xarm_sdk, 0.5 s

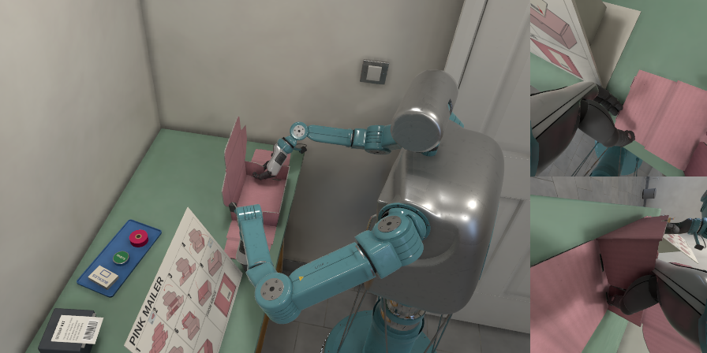R 625 -162 841, 74 13 -67, -29 95 -13, 0, tips 16 38 123, 21 50 125, 6 49 124. L 461 171 854, -9 -65 -75, -10 -74 66, 46, tips 15 -17 125, 21 -79 126, 4 -77 126. Base. Camera 19 1036 2085, 32 -66 -68, -90 -44 1
right.set_servo_cartesian([624.7, -162.4, 840.6, -168.8, 47.3, -154.8])
right.set_gripper_position(0)
right.move_thumb(16.5, 38.5, 123.4)
right.move_index(21.2, 50.4, 125.3)
right.move_middle(5.6, 48.8, 123.9)
left.set_servo_cartesian([461.0, 170.8, 854.0, 138.6, 0.2, -7.5])
left.set_gripper_position(410)
left.move_thumb(15.4, -17.1, 124.5)
left.move_index(20.7, -79.2, 126.0)
left.move_middle(4.3, -77.4, 125.7)
base.move(0.0, 0.0, 0.0)

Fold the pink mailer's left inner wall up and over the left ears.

right.set_servo_cartesian([625.4, -163.7, 831.8, -168.3, 47.6, -154.3])
right.move_thumb(19.0, 77.5, 100.4)
right.move_index(18.2, 25.8, 111.5)
right.move_middle(4.5, 41.7, 119.8)
left.set_servo_cartesian([463.2, 165.4, 872.4, 138.1, 0.2, -8.1])
left.set_gripper_position(396)
left.move_index(22.0, -73.0, 124.9)
left.move_middle(4.5, -80.2, 126.0)
base.move(0.0, 0.1, 0.0)
